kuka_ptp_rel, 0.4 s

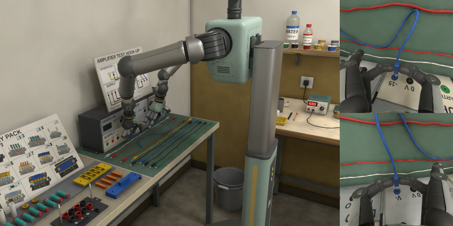R joints 79 22 -123 79 -38 -11 57, 586 -113 47, 23 13 -96, -2 99 13, 5, tips 0 -13 128, 23 86 142, 0 10 130, -23 85 143. L joints 78 25 -122 76 -33 -4 47, 600 120 48, 21 -24 -95, 11 97 -22, 5, tips 0 13 129, 23 -78 145, 0 -10 130, -23 -78 145. Torso joints 930. Base. Camera -407 1434 815, 46 -81 -36, -88 -48 -3

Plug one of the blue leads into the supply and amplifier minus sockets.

R: PTP_REL {A1 -0.19, A2 -0.81, A3 -0.32, A4 -3.24, A5 1.02, A6 2.28, A7 -3.35}
R: GRIP(0.0)
R: SET_index({index_x 0.0, index_y 0.7, index_z -1.1})
R: SET_ring({ring_x 0.0, ring_y 1.1, ring_z -0.5})
L: PTP_REL {A1 -0.48, A2 -1.43, A3 0.32, A4 -2.70, A5 -0.17, A6 1.22, A7 -0.41}
L: GRIP(0.0)
